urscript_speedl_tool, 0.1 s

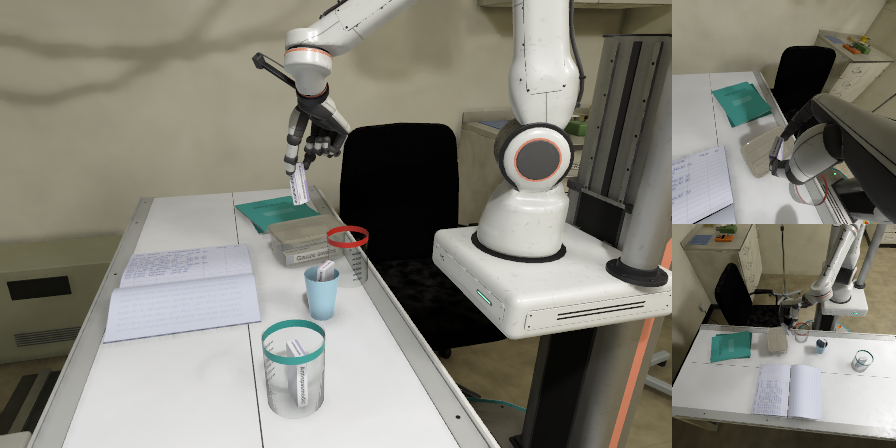R -84 272 1058, -32 94 11, 48 6 87, 24, tips 21 35 177, 22 99 178, 9 62 103, -14 57 92, -31 55 83. Camera 540, 0 37 93, 100 0 0

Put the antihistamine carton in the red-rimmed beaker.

speedl(in_tool([-0.237, -0.004, -0.064, -0.35, 0.14, 0.42]), a=5)
rq_move(213)
set_thumb([0.000, 0.000, 0.000])
set_index([0.000, 0.000, 0.000])
set_middle([0.000, 0.000, 0.000])
set_ring([0.000, 0.000, 0.000])
set_little([0.000, 0.000, 0.000])
